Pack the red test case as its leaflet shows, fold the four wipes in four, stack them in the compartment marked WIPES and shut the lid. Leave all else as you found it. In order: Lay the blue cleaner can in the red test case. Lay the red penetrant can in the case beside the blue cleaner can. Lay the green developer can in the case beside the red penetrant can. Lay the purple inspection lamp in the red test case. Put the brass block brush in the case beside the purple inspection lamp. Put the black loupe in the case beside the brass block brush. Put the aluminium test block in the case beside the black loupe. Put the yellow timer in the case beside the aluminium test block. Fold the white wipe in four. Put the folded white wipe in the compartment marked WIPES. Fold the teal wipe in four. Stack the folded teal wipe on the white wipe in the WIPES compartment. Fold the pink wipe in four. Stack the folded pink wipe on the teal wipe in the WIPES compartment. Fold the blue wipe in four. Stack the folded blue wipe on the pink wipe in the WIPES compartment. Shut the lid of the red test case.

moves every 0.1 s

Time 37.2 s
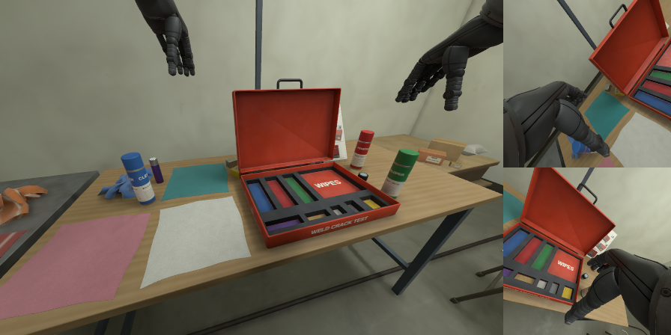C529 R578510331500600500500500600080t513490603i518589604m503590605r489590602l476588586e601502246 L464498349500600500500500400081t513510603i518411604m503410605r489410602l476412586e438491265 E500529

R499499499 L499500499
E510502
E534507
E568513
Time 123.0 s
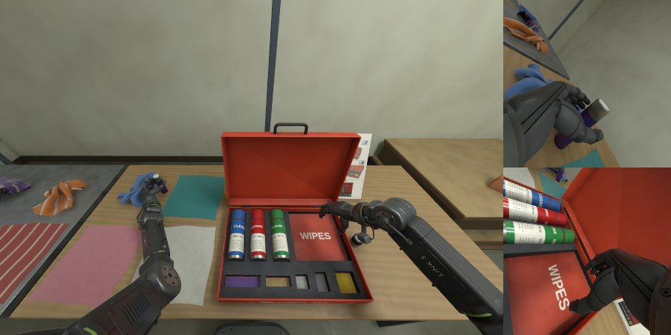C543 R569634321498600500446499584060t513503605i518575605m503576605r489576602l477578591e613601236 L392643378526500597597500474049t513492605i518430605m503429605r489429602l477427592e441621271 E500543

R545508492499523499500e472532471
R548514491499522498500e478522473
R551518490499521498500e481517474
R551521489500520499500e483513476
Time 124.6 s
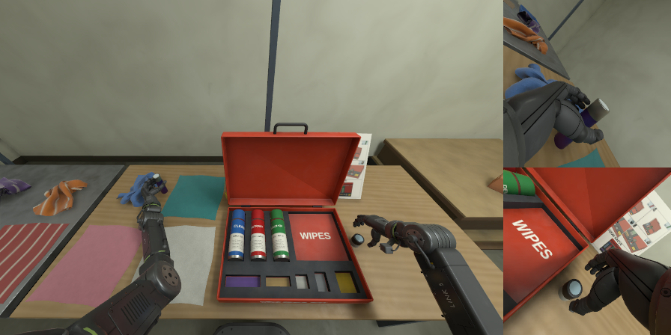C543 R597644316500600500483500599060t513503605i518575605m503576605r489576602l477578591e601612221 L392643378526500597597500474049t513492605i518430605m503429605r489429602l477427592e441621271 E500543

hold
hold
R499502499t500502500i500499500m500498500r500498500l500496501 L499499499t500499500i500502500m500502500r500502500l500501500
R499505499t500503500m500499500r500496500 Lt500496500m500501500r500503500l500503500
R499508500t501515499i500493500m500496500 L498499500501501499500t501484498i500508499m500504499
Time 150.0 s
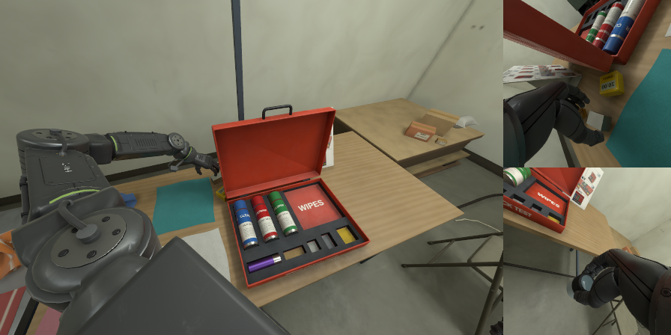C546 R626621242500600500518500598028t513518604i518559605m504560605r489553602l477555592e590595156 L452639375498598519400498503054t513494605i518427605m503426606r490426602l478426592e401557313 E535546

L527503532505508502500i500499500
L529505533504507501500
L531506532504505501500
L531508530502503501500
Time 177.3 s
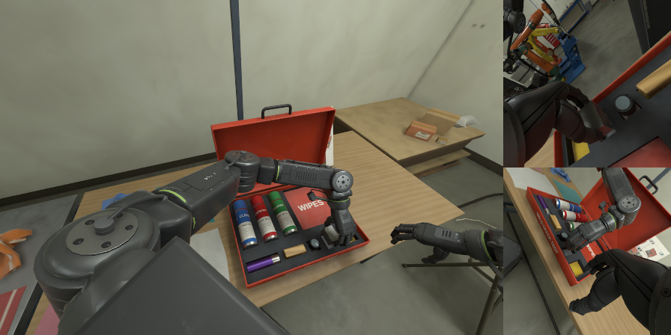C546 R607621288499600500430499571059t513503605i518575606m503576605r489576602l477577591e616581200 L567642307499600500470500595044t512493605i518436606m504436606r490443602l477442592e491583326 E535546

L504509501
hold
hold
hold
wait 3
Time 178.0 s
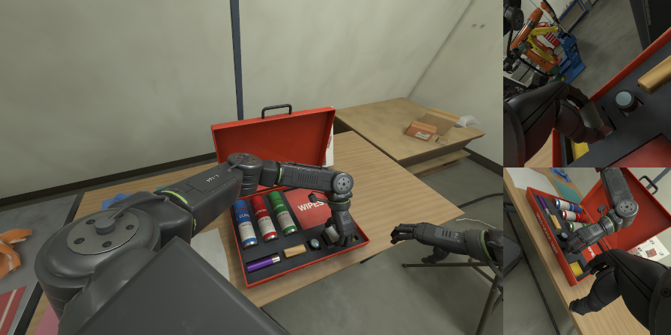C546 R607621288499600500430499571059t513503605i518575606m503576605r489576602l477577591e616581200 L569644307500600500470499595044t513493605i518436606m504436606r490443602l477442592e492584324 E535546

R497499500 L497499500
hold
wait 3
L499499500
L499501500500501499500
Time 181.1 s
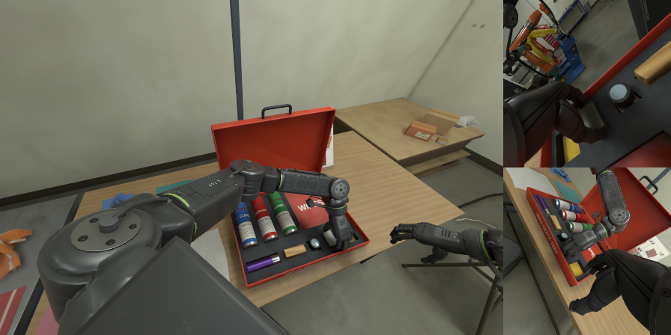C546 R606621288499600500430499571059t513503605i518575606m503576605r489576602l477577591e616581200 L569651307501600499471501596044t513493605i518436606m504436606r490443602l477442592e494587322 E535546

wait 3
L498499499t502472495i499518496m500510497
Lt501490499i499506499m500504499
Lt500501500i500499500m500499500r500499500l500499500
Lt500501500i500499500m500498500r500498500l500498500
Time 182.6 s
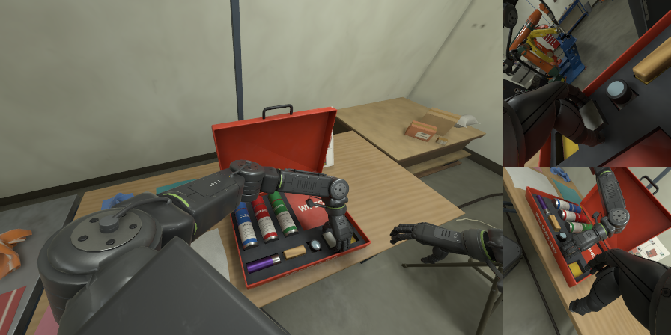C546 R606621288499600500430499571059t513503605i518575606m503576605r489576602l477577591e616581200 L569651307501600499471501596055t513495605i518427606m504429605r490427602l477425592e494588321 E535546

hold
Lm499492500
Ll499498499
hold
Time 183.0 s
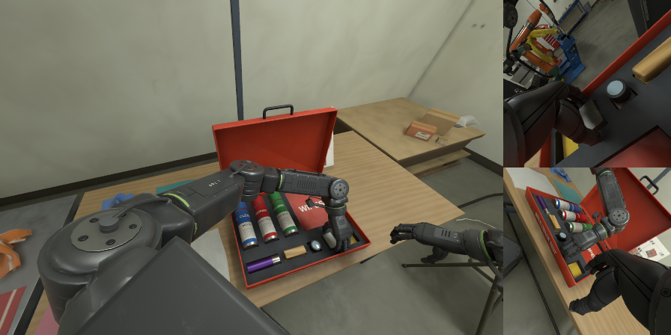C546 R606621288499600500430499571059t513503605i518575606m503576605r489576602l477577591e616581200 L569651307501600499471501596055t513495605i518427606m503427605r490427602l477427592e494588321 E535546

hold
hold
Lm500494500
Li500501499
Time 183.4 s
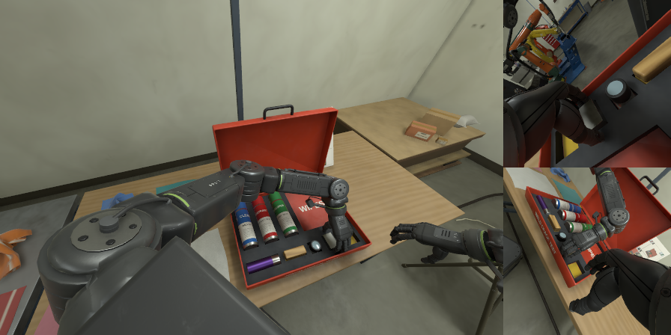C546 R606621288499600500430499571059t513503605i518575606m503576605r489576602l477577591e616581200 L569651307501600499471501596056t513494605i518427606m503426605r490427602l477428592e494588321 E535546

Lm500495500
L499497499
L499493499i499501500m500496500
L499487499m500497500
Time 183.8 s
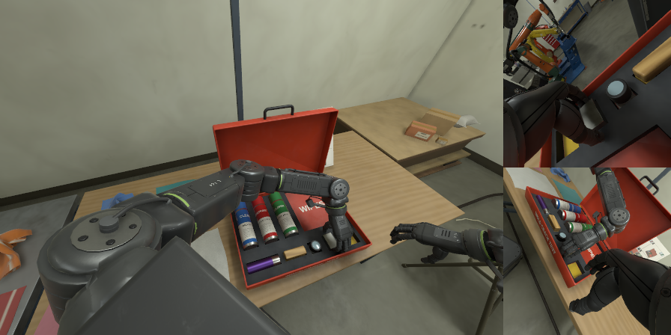C546 R606621288499600500430499571059t513503605i518575606m503576605r489576602l477577591e616581200 L569651307501600499472501596056t513494605i518427605m503425605r490427602l477428592e494587322 E535546

L499480500
L497476500m500501500
L494474501500499500500m500504500l500498499
L487475501499496500500m500504500e483489514
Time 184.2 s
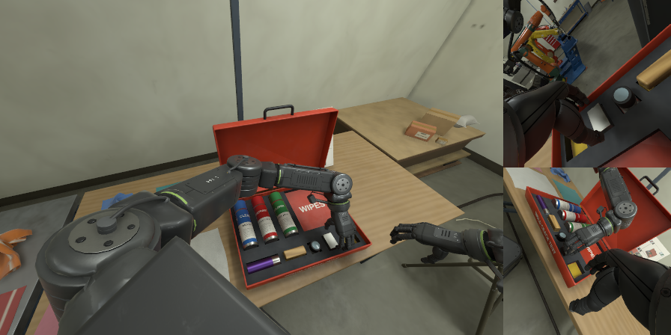C546 R606621288499600500430499571059t513503605i518575606m503576605r489576602l477577591e616581200 L569644307502600500471501596056t513494605i517428605m503424605r490427602l477428592e492585324 E535546

L474478502499492500500i501500500m500503500e469489520
L461483503500489500500l499497499
L449487504500486501500l499497499
L441490504500483501500
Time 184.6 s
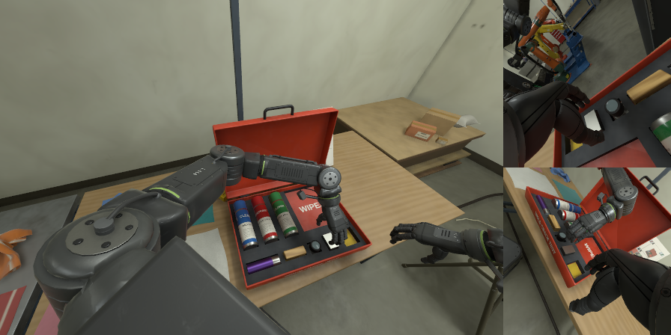C546 R606621288499600500430499571059t513503605i518575606m503576605r489576602l477577591e616581200 L558638308502600500461501592055t513494605i518428605m503427605r490427602l478428593e478581331 E535546

L437491504499482501500
L436491504499481501500
L435491504499481501500
L436492504499482501500e427484498
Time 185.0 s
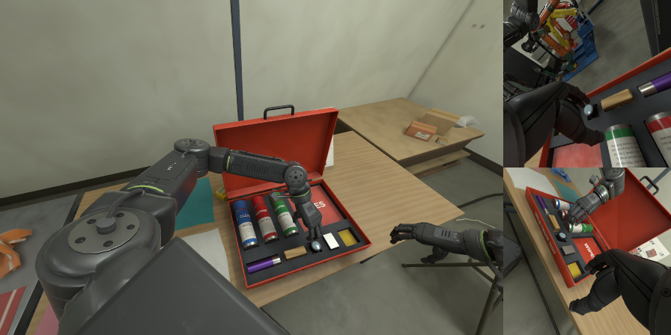C546 R606621288499600500430499571059t513503605i518575606m503576605r489576602l477577591e616581200 L541635309501600500445501583055t513494605i518428605m503427605r490427602l478428593e454579335 E535546

L437493504499482501500
L438494505500482501500t500505500i500494500m500495500r500495500l499492497
L438495505500481501500t500510500i500490500m500490500r500490500l500492497
L438497506500480501500
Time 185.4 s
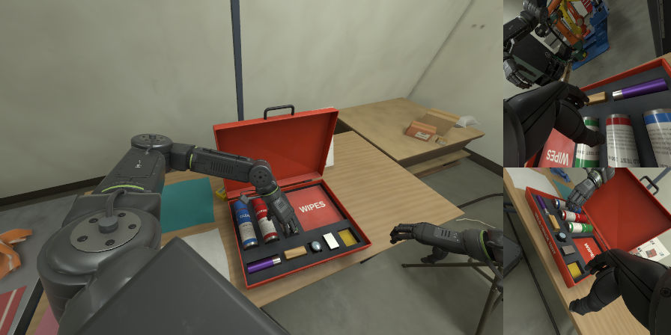C546 R606621289499600500430499571059t513503605i518575606m503576605r489576602l477577591e616582200 L518633311501600500427500568065t513499605i518422605m503422605r490422602l478425592e430573331 E535546

L439499506499479501500l499494498
L440500507499478501500m500499500l499494498
L441501507500478501500l498494498
L441502507500477501500
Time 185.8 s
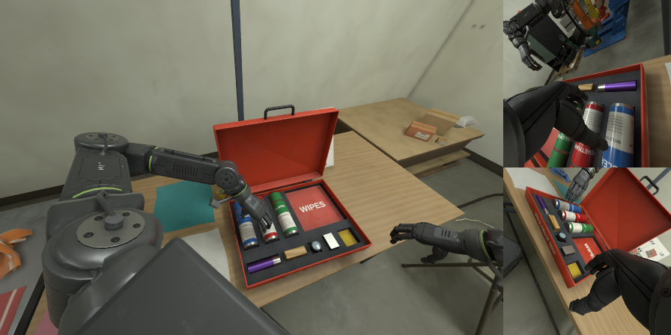C546 R607621289499600500430499571059t513503605i518575606m503576605r489576602l477577591e616582200 L499633314501600500412501548074t513505605i518418605m503417605r490417602l477418589e410565321 E535546

L441502507500477501500
L442502507500478500500
L443501508500478500500
L443502508500478500500
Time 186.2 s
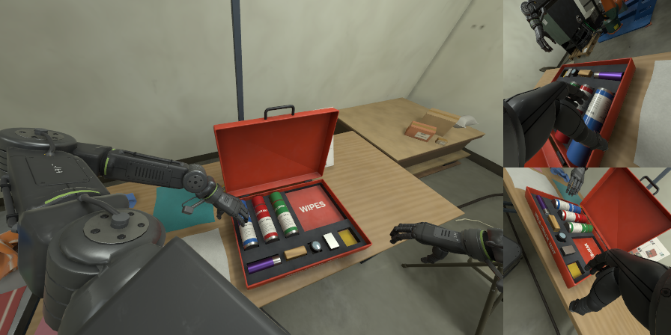C546 R607621289499600500430499571059t513503605i518575606m503576605r489576602l477577591e616582201 L480633316501600500403501524074t513505605i518418605m503417605r490417602l476417588e396553307 E535546

L443502508500478501500e477470458
L443502508500478501500
L444502509500478501500
L449502512499477500500
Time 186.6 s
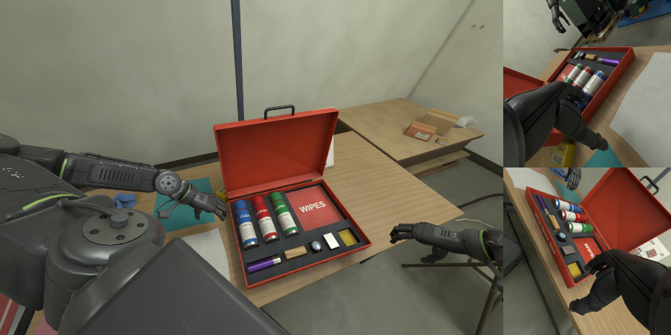C546 R607621289499600500430499571059t513503605i518575606m503576605r489576602l477577591e616582201 L462634319500600499400500499074t513505605i518418605m503417605r490417602l476417588e389543293 E535546

L458503516498478500500
L469503522496478499500
L479504527494478499500
L486505531494479498500
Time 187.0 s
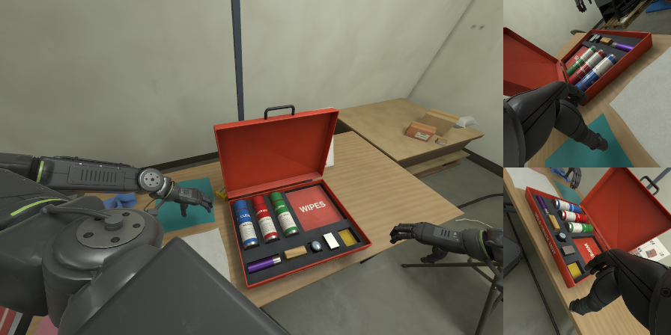C546 R607621289500600500430500571059t513503605i518575606m503576605r489576602l477577591e617582201 L450635326502600496403501474074t513505605i518418605m503417605r490417602l476417588e387542287 E535546

L491505532493479498500
L493505533494479498500
L493505533493479498500
L493505533494479498500
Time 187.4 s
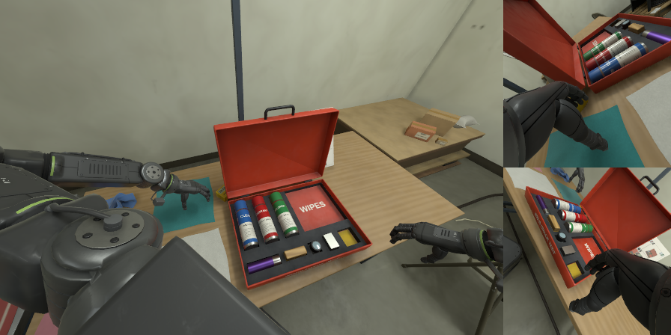C546 R607621289500600500430500571059t513503605i518575606m503576605r489576602l477577591e617582201 L447637337506599488412500452074t513505605i518418605m503417605r490417602l476417588e388544290 E535546

L494505534493479497500
L496506534494479498500
L501507534494480498500
L510508533495483498500
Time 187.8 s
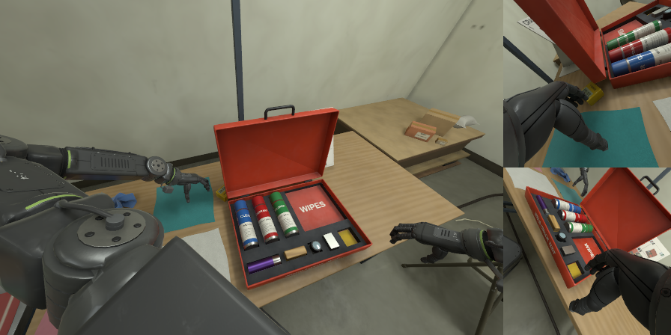C546 R607621289500600500430500571059t513503605i518575606m503576605r489576602l477577591e617582201 L446639346512598483424498435074t513505605i518418605m503417605r490417602l476417588e390547296 E535546

L522511533496486498500
L533513530497489499500
L541514527498492499500
L543513522499494499500
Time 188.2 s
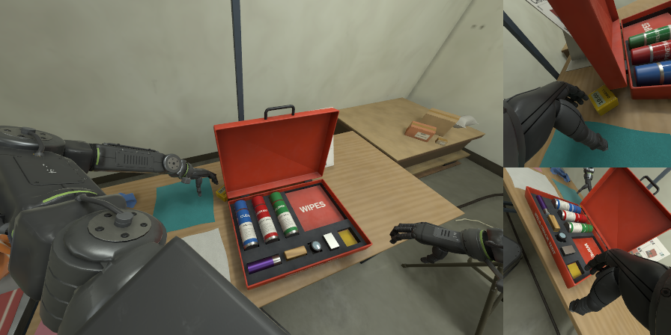C546 R607621289500600500430500571059t513503605i518575606m503576605r489576602l477577591e617582201 L455643358516596480436495423074t513505605i518418605m503417605r490417602l476417588e396552306 E535546

L539511515
L530507509
hold
L508501501
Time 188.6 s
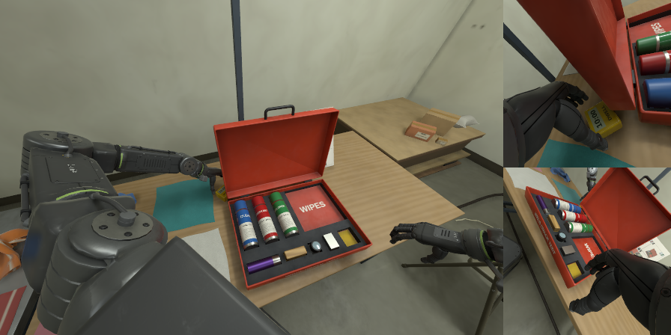C546 R607621289500600500430500571059t513503605i518575606m503576605r489576602l477577591e616582200 L466647362518596480439495421074t513504605i518418605m503417605r490417602l476417588e400559312 E535546

hold
hold
hold
hold
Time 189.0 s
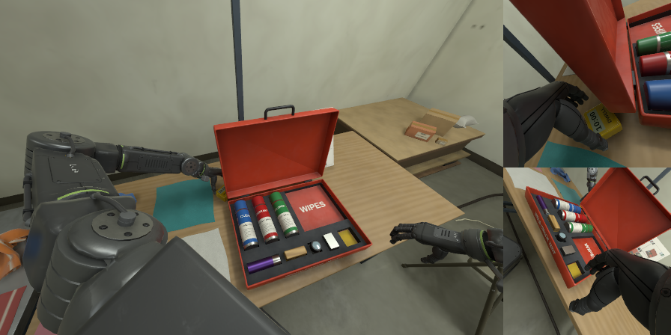C546 R607621289500600500430500571059t513503605i518575606m503576605r489576602l477577591e616582200 L467647363518596480439495421074t513505605i518418605m503417605r490417602l476417588e401559312 E535546

hold
L500499498
L501499498
hold
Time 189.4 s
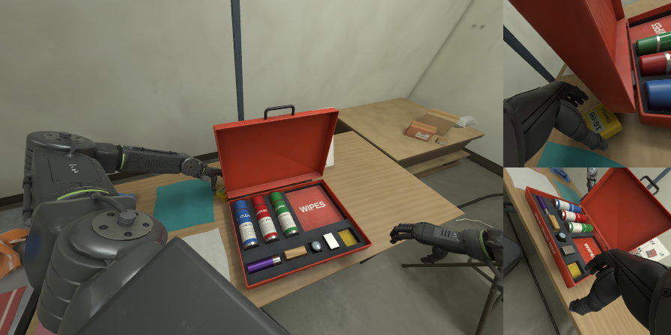C546 R607621289500600500430500571059t513503605i518575606m503576605r489576602l477577591e616582200 L467647363518596480439495421074t513505605i518418605m503417605r490417602l476417588e401559312 E535546

hold
L500499498
hold
hold
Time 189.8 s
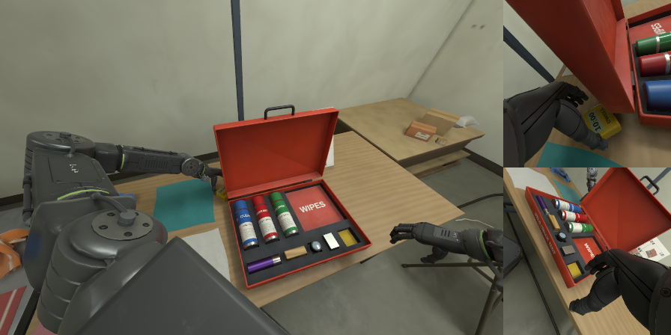C546 R607621289500600500430500571059t513503605i518575606m503576605r489576602l477577591e616582200 L467647362518596480439495421074t513505605i518418605m503417605r490417602l476417588e401559312 E535546

hold
hold
hold
hold
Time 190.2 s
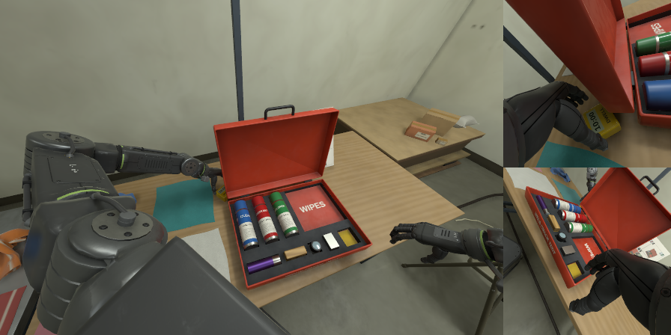C546 R607621289500600500430500571059t513503605i518575606m503576605r489576602l477577591e616582200 L467647362518596480439495421074t513505605i518418605m503417605r490417602l476417588e401559312 E535546

hold
hold
hold
hold
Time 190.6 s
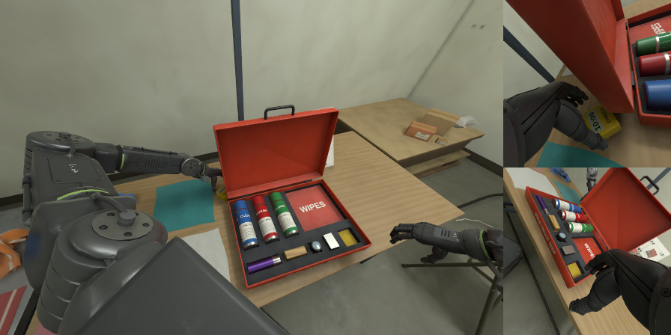C546 R607621289500600500430500571059t513503605i518575606m503576605r489576602l477577591e616582200 L467647362518596480439495421074t513505605i518418605m503417605r490417602l476417588e401559312 E535546

hold
hold
hold
hold
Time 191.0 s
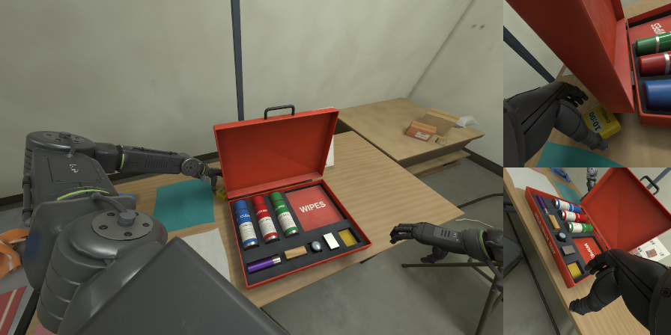C546 R607621289500600500430500571059t513503605i518575606m503576605r489576602l477577591e616582200 L467647362518596480439495421074t513505605i518418605m503417605r490417602l476417588e401559312 E535546

hold
hold
hold
hold
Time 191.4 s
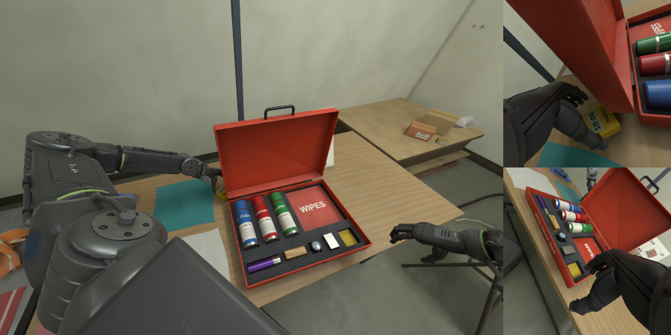C546 R607621289500600500430500571059t513503605i518575606m503576605r489576602l477577591e616582200 L467647362518596480439495421074t513505605i518418605m503417605r490417602l476417588e401559312 E535546

hold
hold
hold
hold
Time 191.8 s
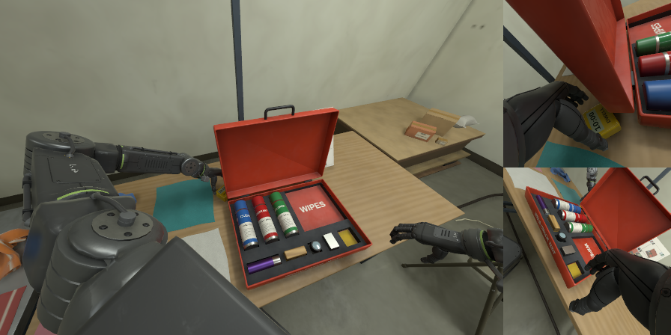C546 R607621289500600500430500571059t513503605i518575606m503576605r489576602l477577591e616582200 L467647362518596480439495421074t513505605i518418605m503417605r490417602l476417588e401559312 E535546

hold
hold
hold
hold
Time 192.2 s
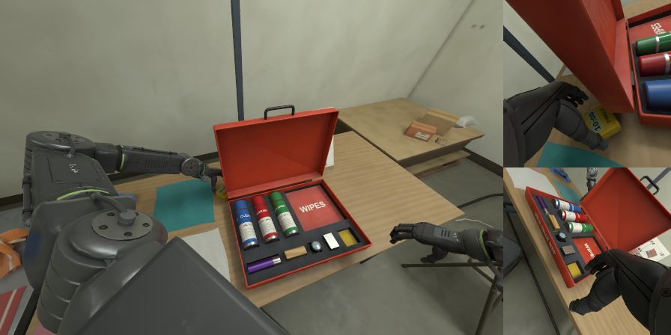C546 R607621289500600500430500571059t513503605i518575606m503576605r489576602l477577591e616582200 L467647362518596480439495421074t513505605i518418605m503417605r490417602l476417588e401559312 E535546

L500501499501500500500t500498500i500502500r500501500l500501500
L500503498502500500500t500492501i499505501m500502500
L500505497504499500500t500499500i499500500m500501500
L501507496505499499500t499500500i500499500m500501500r500501500l500500501
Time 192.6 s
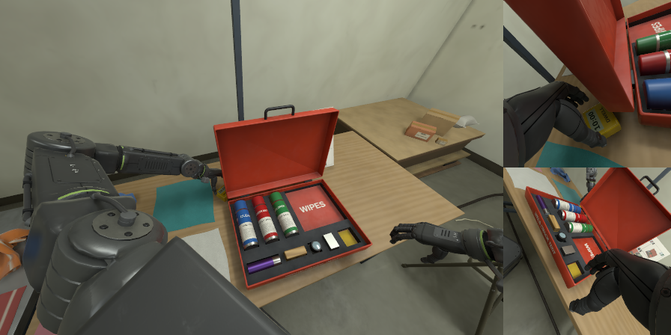C546 R607621289500600500430500571059t513503605i518575606m503576605r489576602l477577591e616582200 L467647362518597481439496421068t513500605i518421606m503418605r490418602l476418589e401559312 E535546

L501508496506499499500m500501500l501502501
L501509496506500498500
L501510496l500501501
L502509496
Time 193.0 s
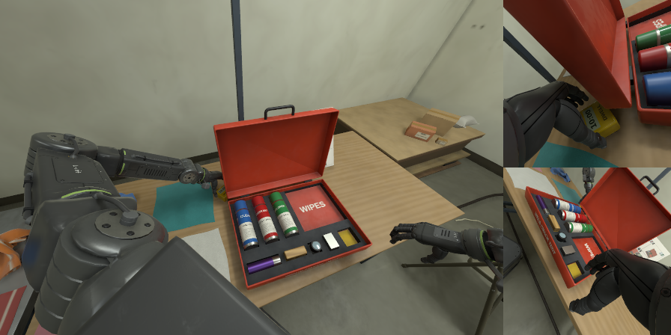C546 R607621289500600500430500571059t513503605i518575606m503576605r489576602l477577591e616582200 L467651362519597488439502421070t512502605i518419605m503419605r490418602l477419589e401560312 E535546

L501508497l500499500
L501506498
L500503498
hold
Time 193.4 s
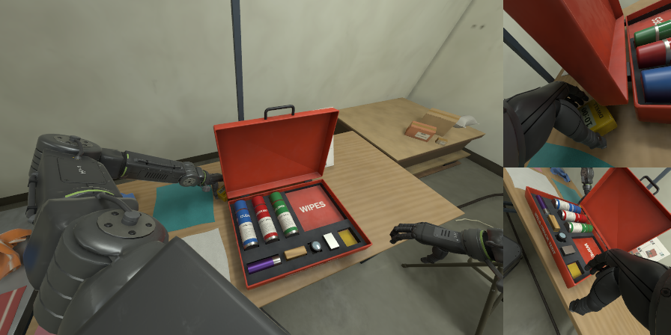C546 R607621289500600500430500571059t513503605i518575606m503576605r489576602l477577591e616582200 L467653361520597488439503421070t512502605i518419605m503419605r490418602l477419589e402561313 E535546

hold
hold
hold
hold
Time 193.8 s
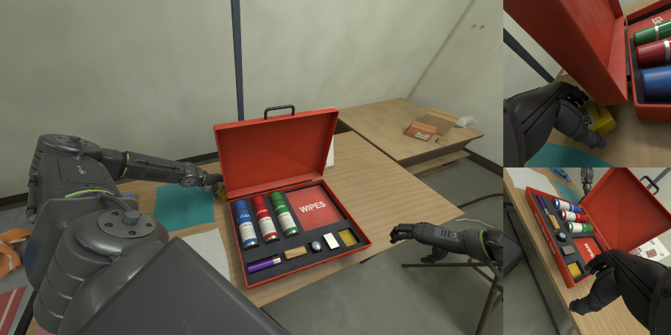C546 R607621289500600500430500571059t513503605i518575606m503576605r489576602l477577591e616582200 L467653361520597488439503421070t512502605i518419605m503419605r490418602l477419589e402561313 E535546

hold
hold
Li500503500m500503500r500503500l500502501
Lt500497500i500505500m500505500r500505500l500504502
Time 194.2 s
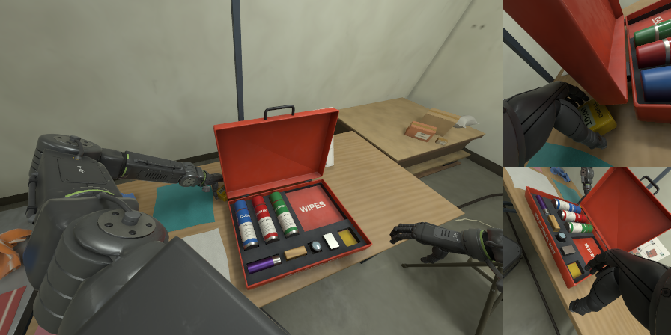C546 R607621289500600500430500571059t513503605i518575606m503576605r489576602l477577591e616582200 L467653361520597488439503421069t512502605i518420605m503420605r490419602l477419589e402561313 E535546

Li500505500m500505500r500505500l500504502
Li500505500m500505500r500505500l500504502
Lt500498499i500505500m500505500r500505500l500505501
Lt500498499i500505500m500505500r500505500l500505501
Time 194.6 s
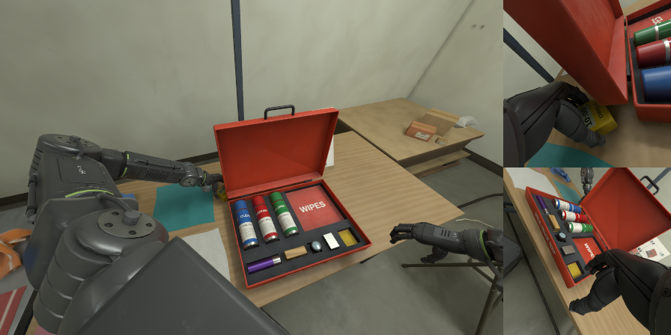C546 R607621289500600500430500571059t513503605i518575606m503576605r489576602l477577591e616582200 L467653361520597488439503421059t512498605i518427605m503427605r490426602l477425592e402561313 E535546

Lt500497500i500505500m500505500r500505500l500505500
Lt500495500i500505500m500505500r500505500l500504500
Lt500499500i500505500m500505500r500505500l500504500
Lt500496500i500501500m500501500r500505500l500504500
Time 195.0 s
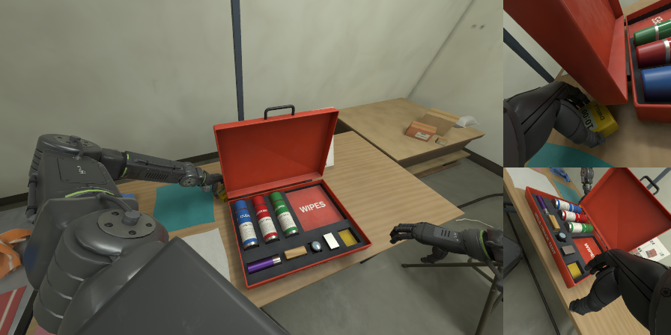C546 R607621289500600500430500571059t513503605i518575606m503576605r489576602l477577591e616582200 L467653361520597488439503421053t513497604i518431605m503432606r490432602l477431592e402561313 E535546

Lt500489500i500503500r500501500
Lt501482499i500505499m500501499r500501500
Lt500482499i500507499m500503499
Lt500483499i500509499m500506499l499502500
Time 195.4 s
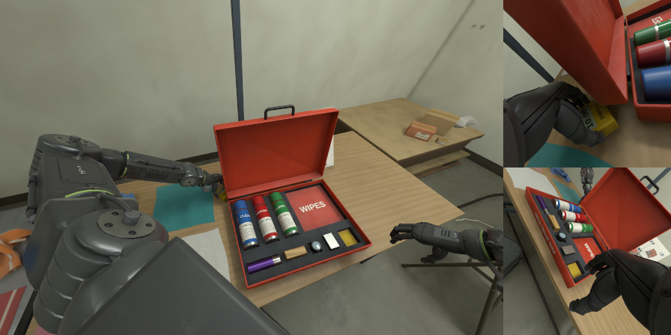C546 R607621289500600500430500571059t513503605i518575606m503576605r489576602l477577591e616582200 L467653361520597488439503421052t513495604i518431605m503431605r490431602l477434592e402561313 E535546

Li500510499
hold
hold
hold
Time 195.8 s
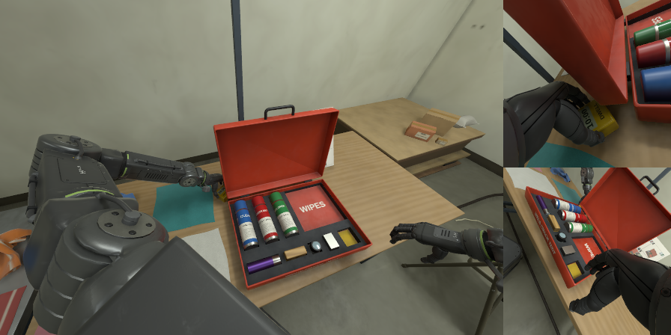C546 R607621289500600500430500571059t513503605i518575606m503576605r489576602l477577591e616582200 L467653361520597488439503421051t513495604i518431605m503431605r490431602l476436592e402561313 E535546

hold
hold
hold
hold
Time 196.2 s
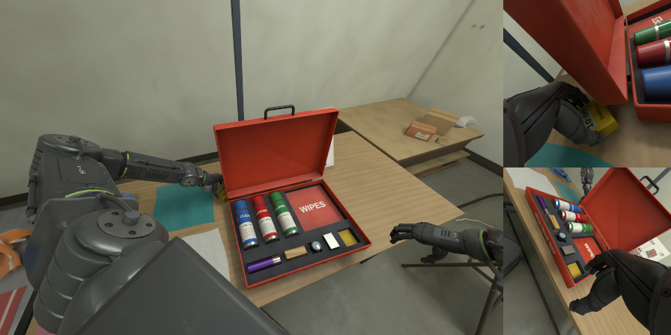C546 R607621289500600500430500571059t513503605i518575606m503576605r489576602l477577591e616582200 L467653361520597488439503421051t513495604i518431605m503431605r490431602l476436592e402561313 E535546

hold
Lt499483499
hold
hold
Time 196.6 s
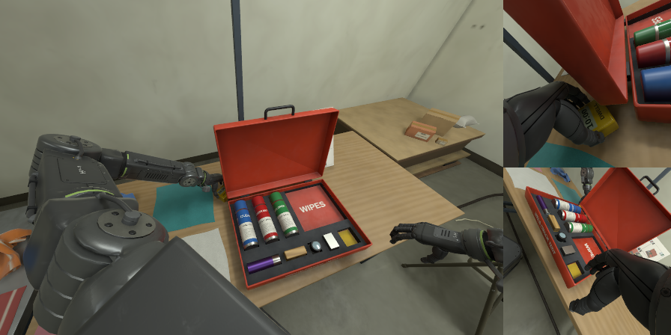C546 R607621289500600500430500571059t513503605i518575606m503576605r489576602l477577591e616582200 L467653361520597488439503421051t513495604i518431605m503431605r490431602l476436592e402561313 E535546

hold
hold
hold
hold
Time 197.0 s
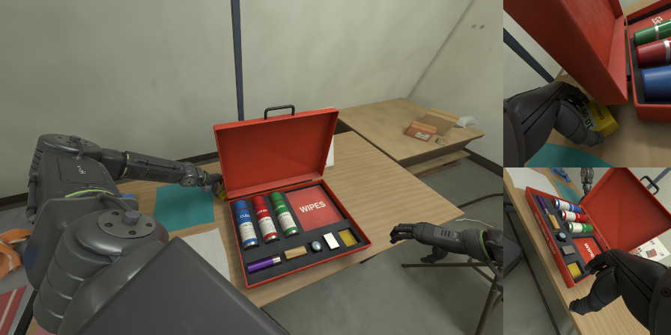C546 R607621289500600500430500571059t513503605i518575606m503576605r489576602l477577591e616582200 L467653361520597488439503421051t513495604i518431605m503431605r490431602l476436592e402561313 E535546

hold
hold
hold
hold
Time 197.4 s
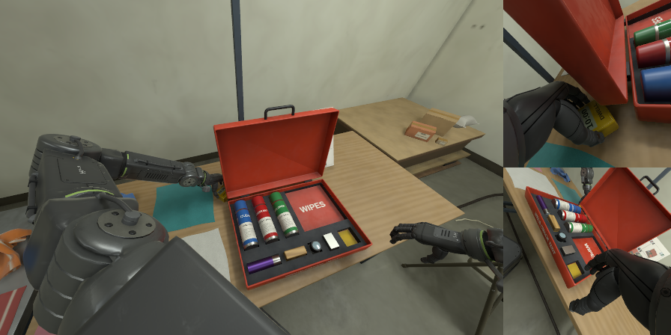C546 R607621289500600500430500571059t513503605i518575606m503576605r489576602l477577591e616582200 L467653361520597488439503421051t513495604i518431605m503431605r490431602l476436592e402561313 E535546

hold
hold
hold
hold
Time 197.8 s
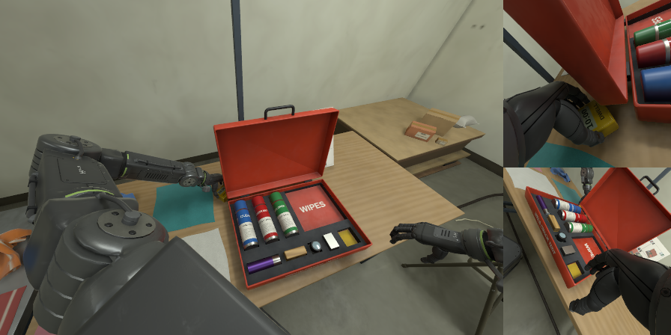C546 R607621289500600500430500571059t513503605i518575606m503576605r489576602l477577591e616582200 L467653361520597488439503421051t513495604i518431605m503431605r490431602l476436592e402561313 E535546

hold
hold
hold
hold
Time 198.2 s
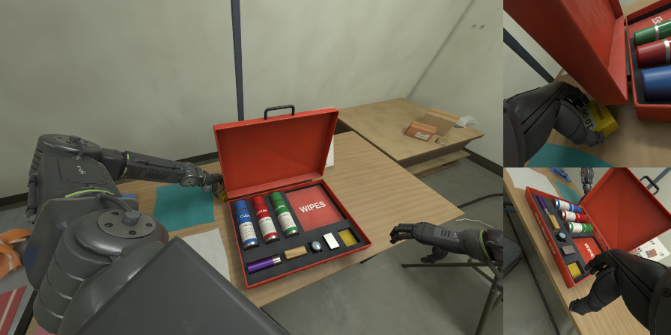C546 R607621289500600500430500571059t513503605i518575606m503576605r489576602l477577591e616582200 L467653361520597488439503421051t513495604i518431605m503431605r490431602l476436592e402561313 E535546

hold
hold
hold
hold
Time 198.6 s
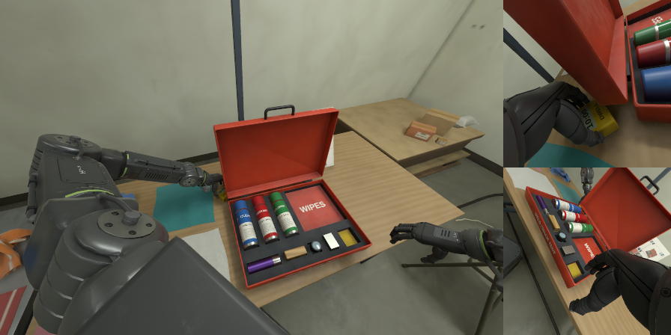C546 R607621289500600500430500571059t513503605i518575606m503576605r489576602l477577591e616582200 L467653361520597488439503421051t513495604i518431605m503431605r490431602l476436592e402561313 E535546

hold
hold
Le500503498
Le499505497
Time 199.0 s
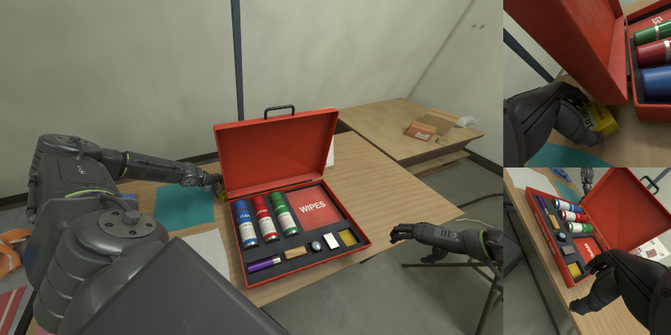C546 R607621289500600500430500571059t513503605i518575606m503576605r489576602l477577591e616582200 L467653361520597488439503421051t513495604i518431605m503431605r490431602l476436592e401561313 E535546

Le498506496
Le497509494
L500499499501500500500
Le497509494
